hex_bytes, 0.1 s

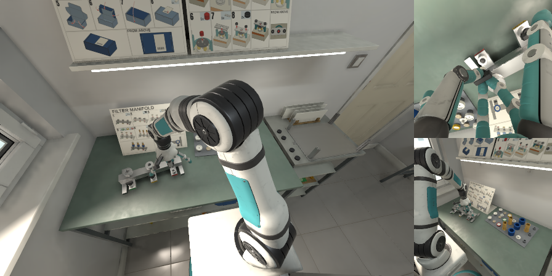R -191 681 419, 0 100 0, -37 0 93, 9, tips 0 -12 147, 102 -33 139, 8 10 147, -7 9 147, -98 -32 140. Base. Camera 817, 0 75 66, 100 0 0

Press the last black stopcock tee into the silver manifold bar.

800800800800800800FFF800800800800800800800800800800800800800800800800800800
